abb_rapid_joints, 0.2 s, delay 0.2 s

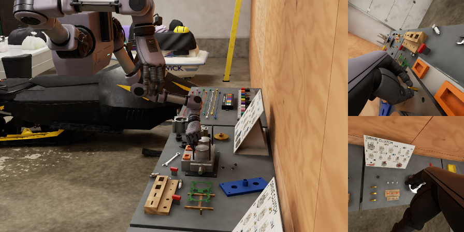R joints 1 118 97 -71 82 -137, 376 -456 1452, -40 23 -89, 71 -54 -46, 96, tips 15 -12 123, 26 105 124, 5 106 125, -16 106 122, -40 102 103. L joints 14 19 61 71 -83 -130, 442 279 898, 32 -26 -91, 25 95 -18, 0, tips 15 -36 125, 21 -54 126, 5 -44 66, -12 -41 59, -27 -39 53. Torso joints 698. Base. Camera 656 -1618 1753, -16 93 -33, 99 16 -2
T_ROB_R: MoveAbsJ [0.7,118.3,97.2,-70.5,82.0,-137.3], vmax, fine, tool0;
T_ROB_R: g_MoveTo 96.0;
T_ROB_R: Set_thumb [15.1,-12.1,123.1];
T_ROB_R: Set_index [25.9,105.4,124.4];
T_ROB_R: Set_middle [5.0,106.3,125.3];
T_ROB_R: Set_ring [-16.1,106.2,121.7];
T_ROB_R: Set_little [-39.7,102.0,103.2];
T_ROB_L: MoveAbsJ [14.2,18.6,60.9,70.7,-82.9,-129.6], vmax, fine, tool0;
T_ROB_L: g_MoveTo 0.0;
T_ROB_L: Set_thumb [15.3,-36.1,124.6];
T_ROB_L: Set_index [21.0,-54.1,125.8];
T_ROB_L: Set_middle [5.0,-43.8,65.9];
T_ROB_L: Set_ring [-11.6,-41.4,58.6];
T_ROB_L: Set_little [-27.4,-38.7,53.4];
Set_torso [697.6];
Set_base [0.0,0.0,0.0];

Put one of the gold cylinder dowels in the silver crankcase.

T_ROB_R: Set_thumb [15.0,-12.0,123.1];
T_ROB_L: MoveAbsJ [14.8,18.2,59.5,70.3,-82.5,-130.3], vmax, fine, tool0;
T_ROB_L: Set_thumb [17.1,-41.7,123.2];
T_ROB_L: Set_index [21.0,-48.1,123.8];
T_ROB_L: Set_middle [5.0,-43.8,66.0];
T_ROB_L: Set_ring [-11.7,-41.4,58.7];
T_ROB_L: Set_little [-27.6,-38.7,53.5];
Set_base [0.1,0.0,0.0];
